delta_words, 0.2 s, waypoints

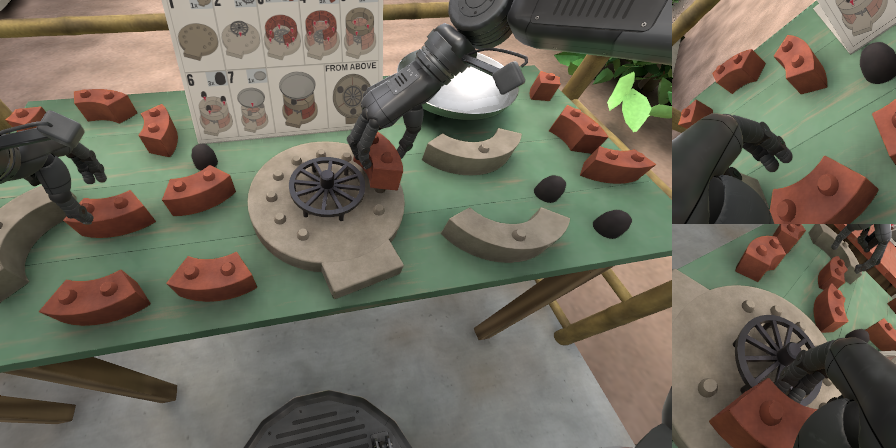R 89 347 376, 0 100 0, -96 0 -27, 42, tips 15 18 124, 23 76 125, 6 74 125, -10 43 56, -22 42 50. L -355 365 294, 0 100 0, 28 0 -96, 64, tips 15 -7 124, 24 -86 126, 7 -87 125, -10 -41 66, -22 -39 59. Base. Head -11 46. Camera 1247, 3 82 57, 100 -3 0

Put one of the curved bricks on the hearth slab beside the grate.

R down 2 tipaway 0 close 15t503532491i499483497m500484495r500500500l501499501 L right 0 open 1t500499500i500501500m500500500r500500500l500500500 B500500500 E500500
